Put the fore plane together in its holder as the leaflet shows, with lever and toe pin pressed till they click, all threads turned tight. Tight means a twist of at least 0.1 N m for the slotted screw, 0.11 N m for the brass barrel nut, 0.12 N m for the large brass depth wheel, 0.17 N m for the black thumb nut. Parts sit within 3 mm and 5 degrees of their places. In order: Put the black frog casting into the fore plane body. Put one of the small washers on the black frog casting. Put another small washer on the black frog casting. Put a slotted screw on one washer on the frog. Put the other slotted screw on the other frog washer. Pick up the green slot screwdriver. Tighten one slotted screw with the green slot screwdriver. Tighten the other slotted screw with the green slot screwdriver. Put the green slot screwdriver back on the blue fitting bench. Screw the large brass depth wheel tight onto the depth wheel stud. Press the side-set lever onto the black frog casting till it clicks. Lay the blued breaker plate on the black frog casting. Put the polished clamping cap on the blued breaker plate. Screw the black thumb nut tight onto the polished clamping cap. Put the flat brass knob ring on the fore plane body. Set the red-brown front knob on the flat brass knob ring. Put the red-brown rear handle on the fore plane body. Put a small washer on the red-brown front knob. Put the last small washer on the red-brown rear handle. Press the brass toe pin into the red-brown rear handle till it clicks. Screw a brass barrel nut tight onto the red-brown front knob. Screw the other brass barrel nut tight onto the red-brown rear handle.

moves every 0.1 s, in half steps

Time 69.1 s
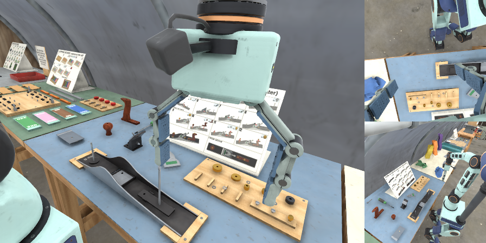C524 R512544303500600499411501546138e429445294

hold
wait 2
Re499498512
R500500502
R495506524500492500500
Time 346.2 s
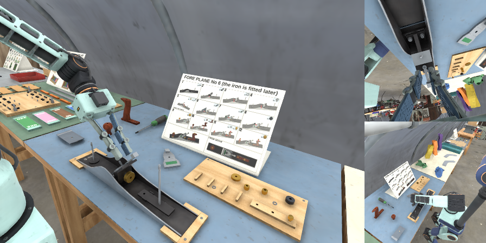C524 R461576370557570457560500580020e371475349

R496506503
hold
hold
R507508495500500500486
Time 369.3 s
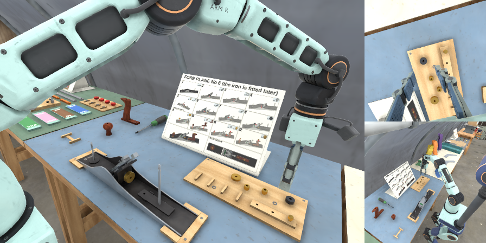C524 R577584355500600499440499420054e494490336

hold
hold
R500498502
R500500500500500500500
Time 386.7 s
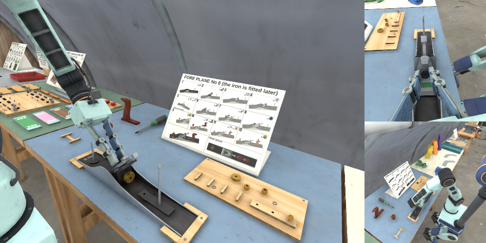C524 R456584374557570458454484412021e408461355

hold
hold
R500500502509508495500
R500500502515518490500
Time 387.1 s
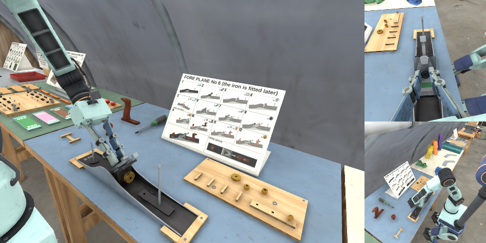C524 R456584374557571458451488414021e408461355

R500500502520522488500
R500500502520522486500
R500500502513516491500
hold
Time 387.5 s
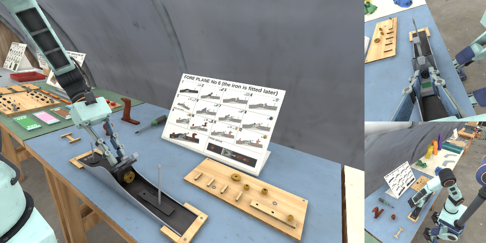C524 R456584374557571458441500419021e407461355

hold
R500500502502502498510
R500500502502502498508
hold
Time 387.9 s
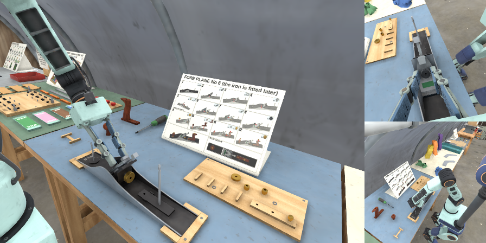C524 R456584374557571458440501420029e407461355

hold
hold
hold
R491478511502502500500
R490454519506504501500
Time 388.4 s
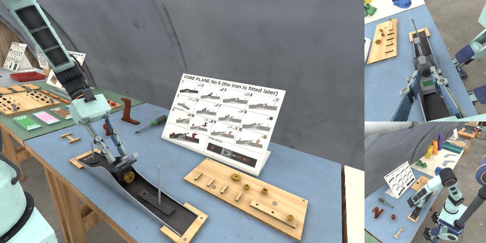C524 R455580376556572459439502421029e407460354

R521438513522516505500
R562434501539532509500
R587442498547542514500
R593460501544544515500
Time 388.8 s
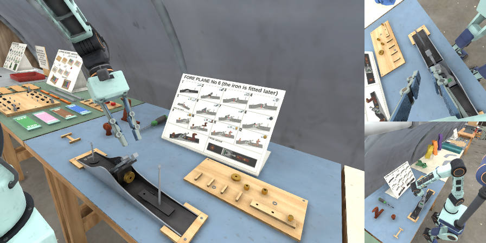C524 R469567377540586470421516441029e418450336

R598488502535536512500
R604512502527528509500
R604526504519524506500
R606530503517522506500
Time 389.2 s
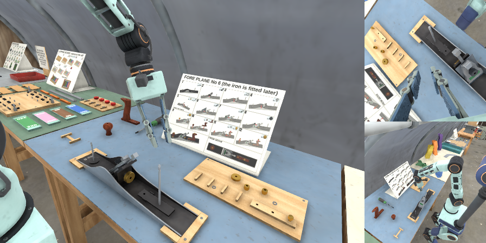C524 R492570377527594479409518464029e427450336

R606530503517522508500
R602528502517522508500
R606530503517522510500e567534542
R604532502517522510500
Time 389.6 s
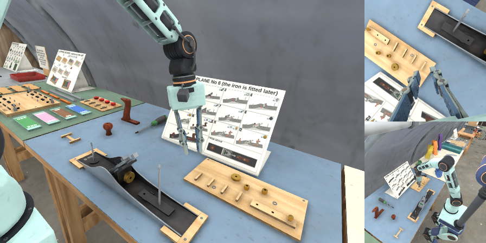C524 R515576377516598487403514483029e440457346

R604532502515524510500
R604530502515524512500
R604530504515522512500
R600530502515522512500
